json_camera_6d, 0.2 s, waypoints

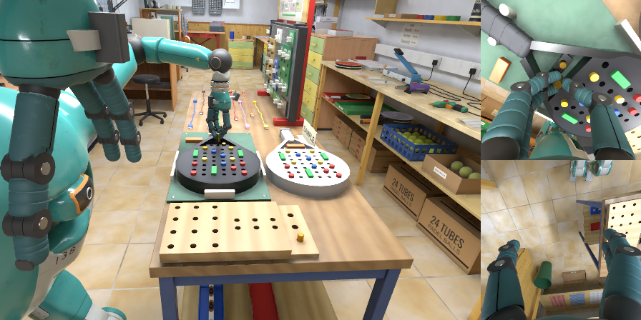R -129 20 256, -4 90 44, 4 -44 90, 126, tips 0 -75 146, 12 74 147, -12 74 147. L -71 -89 1013, -5 90 44, 66 36 -66, 1, tips 0 9 145, 12 -8 146, -12 -10 147. Base. Camera 445, 4 -90 -44
{"right": {"position": [-0.129, 0.020, 0.256], "rotation": [-0.998, -0.054, 0.019, 0.041, -0.441, 0.897], "gripper": 0.126, "thumb": [0.000, -0.075, 0.146], "index": [0.012, 0.074, 0.147], "middle": [-0.012, 0.074, 0.147]}, "left": {"position": [-0.071, -0.089, 1.013], "rotation": [0.751, -0.260, 0.607, 0.659, 0.360, -0.661], "gripper": 0.001, "thumb": [0.000, 0.009, 0.145], "index": [0.012, -0.008, 0.146], "middle": [-0.012, -0.010, 0.147]}, "base": [0.000, 0.000, 0.000]}

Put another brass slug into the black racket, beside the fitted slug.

{"right": {"position": [-0.128, 0.020, 0.256], "rotation": [-0.998, -0.054, 0.019, 0.041, -0.440, 0.897], "gripper": 0.126, "thumb": [0.000, -0.075, 0.146], "index": [0.012, 0.074, 0.147], "middle": [-0.012, 0.074, 0.147]}, "left": {"position": [-0.074, -0.082, 1.023], "rotation": [0.739, -0.268, 0.619, 0.673, 0.355, -0.649], "gripper": 0.000, "thumb": [0.000, -0.003, 0.139], "index": [0.012, -0.001, 0.144], "middle": [-0.012, 0.003, 0.141]}, "base": [0.000, 0.000, 0.000]}
